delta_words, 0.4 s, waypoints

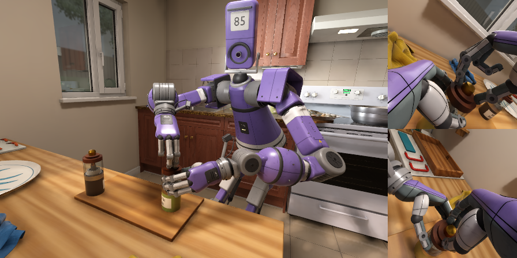R -59 209 513, 1 100 -4, 21 -4 -98, 27, tips 15 26 124, 24 67 125, 6 68 125, -10 40 66. L -56 255 508, -85 34 41, 44 1 90, 51, tips 16 -12 124, 21 -77 125, 5 -79 126, -12 -77 122. Base. Camera 368, 1 21 98, 100 -3 0

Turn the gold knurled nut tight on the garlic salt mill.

R up 1 away 1 tipright 1 close 9t500505500i500498500m500496500r500500500 L down 5 tipaway 0 close 15t498459488i499524494m500513497r500505500 B500500500
